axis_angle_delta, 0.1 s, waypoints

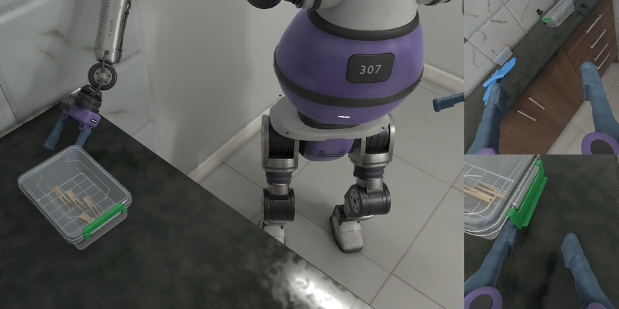R 278 -778 39, 62 -53 -58, -65 -76 0, 60. L 413 95 226, 23 -94 -25, -94 -14 -32, 100. Camera 1072 -416 872, -67 5 -74, 7 100 0

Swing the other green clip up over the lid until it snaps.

right position: -1.3 -1.0 2.0; rotation: -0.12 0.29 -0.95 0.9
left position: 0.0 0.0 0.0
